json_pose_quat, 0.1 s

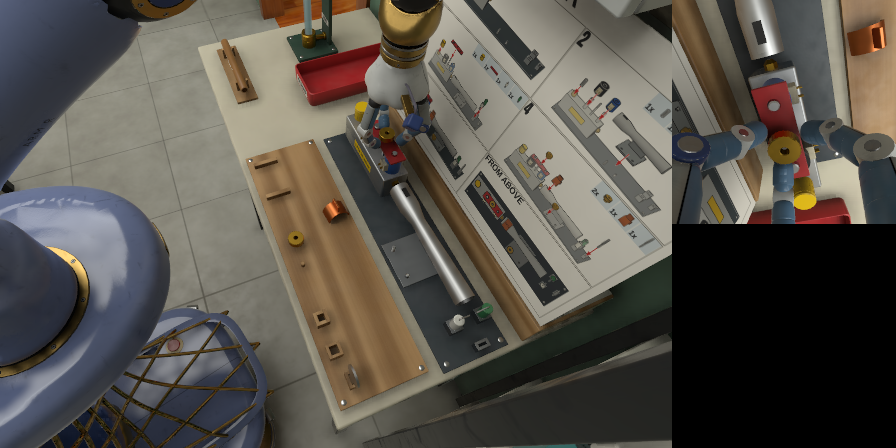R 612 -11 101, 0 0 -100, -55 83 0, 32, tips 0 -24 146, 21 12 147, -21 11 147. Base. Camera 278 -332 593, 29 40 -87, 82 -57 2
{"arm": {"position": [0.612, -0.011, 0.101], "rotation": [0.002, 0.287, -0.958, 0.000], "gripper": 0.032, "thumb": [0.000, -0.024, 0.146], "index": [0.021, 0.012, 0.147], "middle": [-0.021, 0.011, 0.147]}, "base": [0.000, 0.000, 0.000]}

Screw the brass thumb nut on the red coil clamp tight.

{"arm": {"position": [0.611, -0.010, 0.100], "rotation": [0.002, 0.516, -0.857, 0.001], "gripper": 0.031, "thumb": [0.000, -0.023, 0.146], "index": [0.019, 0.011, 0.147], "middle": [-0.019, 0.011, 0.147]}}
